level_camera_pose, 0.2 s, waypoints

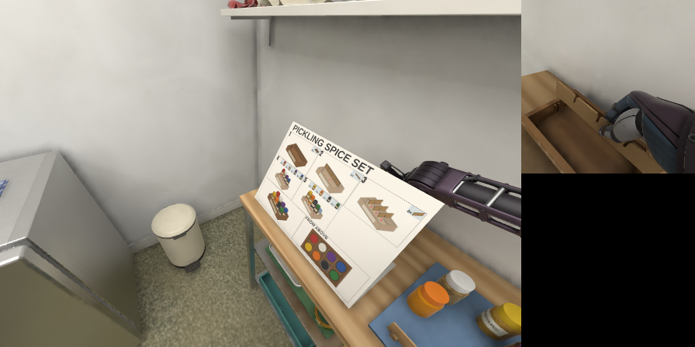R 377 431 439, -24 94 26, 74 0 67, 0, tips 13 35 105, 18 48 105, 4 45 105, -10 41 102, -24 43 92. Base. Head -7 38. Camera 528, 0 62 78, 100 0 0
R594608360476594526574500567000t500500500i500500500m500500500r500500500l500500500 B500500500 E500500

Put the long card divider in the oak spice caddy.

R594612360478594527574498567000t499511496i499494498m499497499r501497499l500501500
